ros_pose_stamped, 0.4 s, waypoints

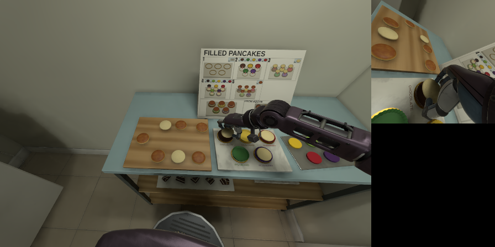R 480 -53 51, 0 1 -100, 47 88 1, 25, tips 13 14 90, 13 66 91, 5 38 52, -9 36 47, -18 35 43. Base. Camera 124 19 507, 61 18 -77, 28 -96 0
pose: {position: {x: 0.4796, y: -0.0535, z: 0.0514}, orientation: {x: 0.243, y: 0.970, z: 0.004, w: 0.001}}
gripper: {position: 0.0251}
thumb: {thumb_x: 0.0132, thumb_y: 0.0140, thumb_z: 0.0904}
index: {index_x: 0.0132, index_y: 0.0656, index_z: 0.0909}
middle: {middle_x: 0.0052, middle_y: 0.0378, middle_z: 0.0524}
ring: {ring_x: -0.0088, ring_y: 0.0355, ring_z: 0.0471}
little: {little_x: -0.0181, little_y: 0.0346, little_z: 0.0430}
base: {forward: 0.0000, left: 0.0000, turn_left: 0.000}

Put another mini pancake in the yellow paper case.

pose: {position: {x: 0.5085, y: -0.1283, z: 0.0408}, orientation: {x: 0.243, y: 0.970, z: 0.002, w: 0.001}}
gripper: {position: 0.0106}
thumb: {thumb_x: 0.0135, thumb_y: 0.0171, thumb_z: 0.0897}
index: {index_x: 0.0141, index_y: 0.0614, index_z: 0.0896}
middle: {middle_x: 0.0052, middle_y: 0.0373, middle_z: 0.0532}
ring: {ring_x: -0.0090, ring_y: 0.0357, ring_z: 0.0468}
little: {little_x: -0.0173, little_y: 0.0337, little_z: 0.0435}
base: {forward: 0.0000, left: -0.0002, turn_left: 0.000}
